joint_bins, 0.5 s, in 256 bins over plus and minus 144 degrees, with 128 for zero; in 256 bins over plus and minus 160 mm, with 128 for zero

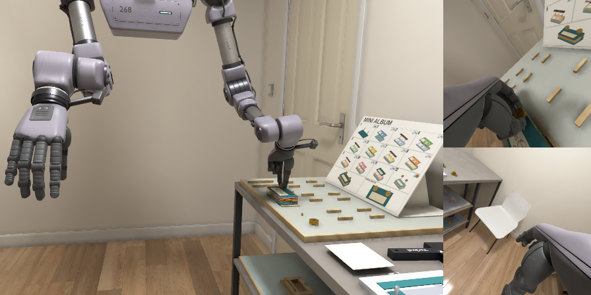R joints 21 -12 73 -14 -58 4, 607 -172 991, 0 0 -100, 100 0 0, 96, tips 15 -12 123, 26 105 124, 5 106 125, -16 106 122, -40 102 103. L joints -12 18 85 8 -109 165, 194 444 863, 0 0 -100, 97 -23 0, 16, tips 15 -32 123, 22 -63 125, 5 -63 124, -11 -40 63, -27 -38 57. Torso joints 749. Base. Camera 1258 -31 1154, -96 23 -15, 23 97 3

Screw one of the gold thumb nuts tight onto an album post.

128 128 128 128 128 128 255 128 128 128 128 128 128 128 128 128 128 128 128 128 128 128 127 126 129 120 131 119 3 128 128 128 128 129 128 128 129 128 128 127 125 128 128 126 128 128 128 128
